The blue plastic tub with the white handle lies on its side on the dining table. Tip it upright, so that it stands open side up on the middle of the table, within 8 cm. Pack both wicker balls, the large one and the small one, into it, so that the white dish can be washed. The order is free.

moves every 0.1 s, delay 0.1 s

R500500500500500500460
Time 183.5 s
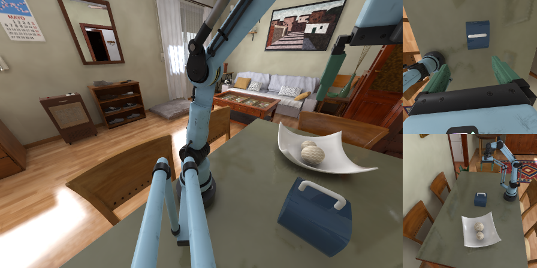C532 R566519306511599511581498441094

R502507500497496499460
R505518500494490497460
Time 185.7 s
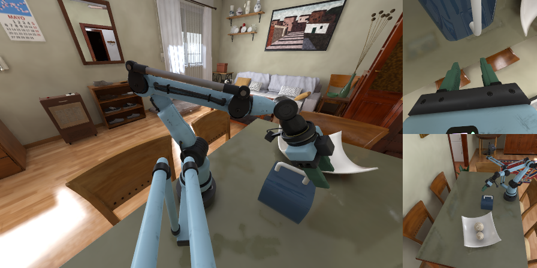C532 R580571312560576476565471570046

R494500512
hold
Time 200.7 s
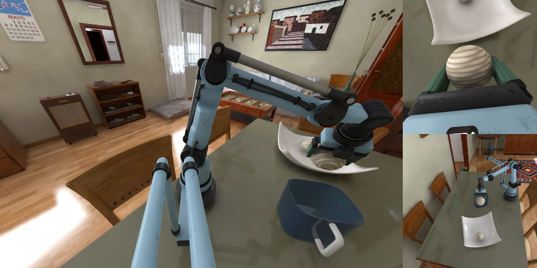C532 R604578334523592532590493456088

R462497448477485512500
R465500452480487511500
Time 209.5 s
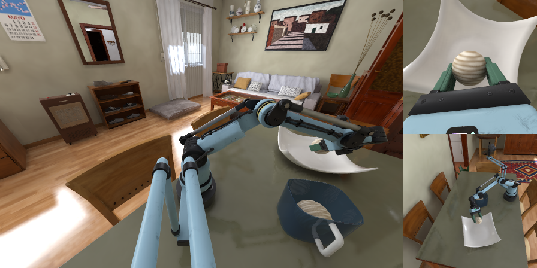C532 R635593372508575566596477515064

R467481445481471492500
R466483445481471492500
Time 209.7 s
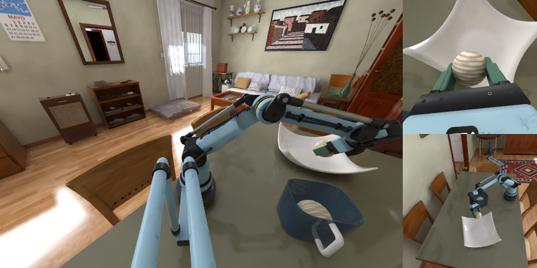C532 R631590364502580560592474530064

R465484445482471491500
R464485445482472491500
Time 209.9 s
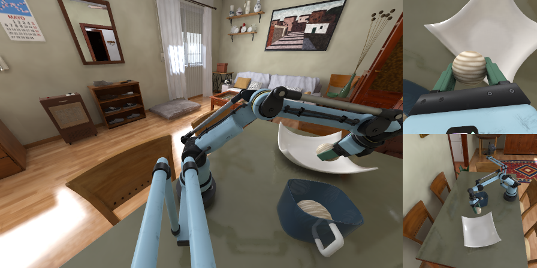C532 R624587354496587550583475550064

R464486445482472491500
R464488445482473492500
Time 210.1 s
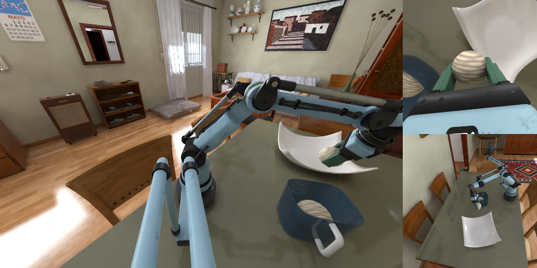C532 R617584344494592538570477567064

R463489445482473492500
R462491446483475492500
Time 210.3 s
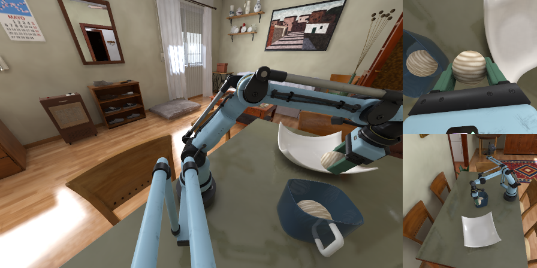C532 R610582333494596527556481581064

R463495448484476493500
R465499451486479494500
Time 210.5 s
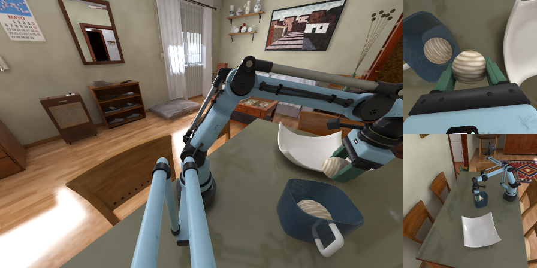C532 R603580323495599515541488590064

R473503461489483495500
R480506471492489496500
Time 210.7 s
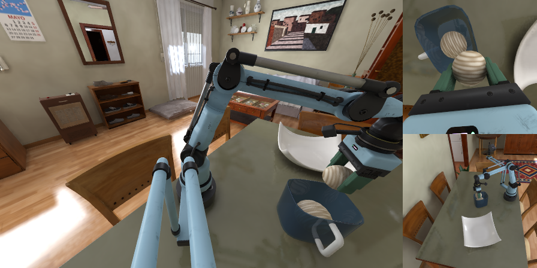C532 R596580314498600506528495596064

R489505484495494498500
R496503493
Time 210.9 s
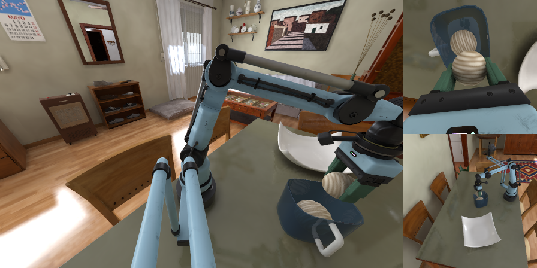C532 R593581309500600501521499598064

hold
hold
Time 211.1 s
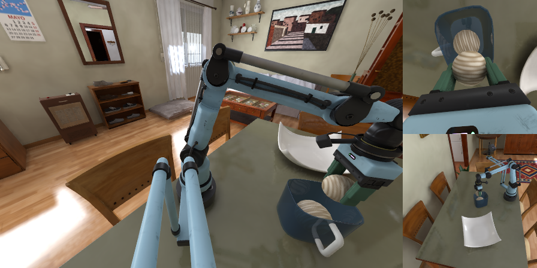C532 R593582309500600501521499598064

hold
R503510500500499500500
R505521500
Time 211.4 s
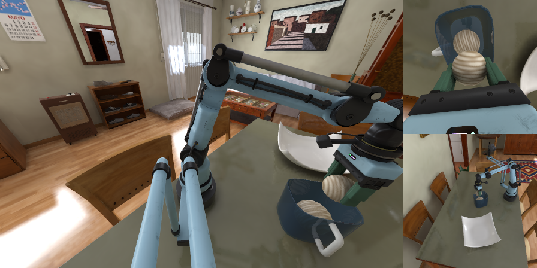C532 R593582309500600501521500598064

R506532499
R505536499
